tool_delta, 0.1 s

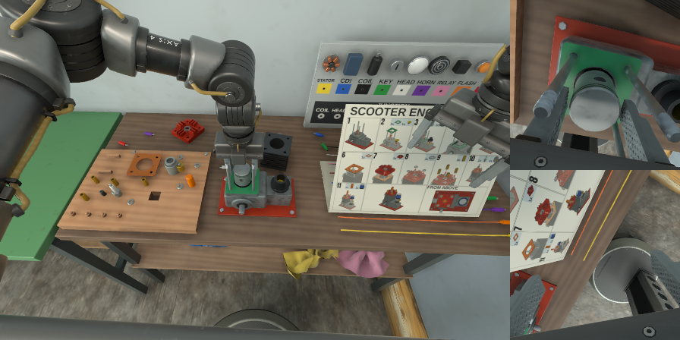R 358 342 287, 0 100 0, 62 0 -79, 110. L -34 501 386, 1 100 1, 100 -1 -4, 54. Base. Camera 608, 0 79 61, 100 0 0

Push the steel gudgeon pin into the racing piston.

L500500488500500500507 B500500500
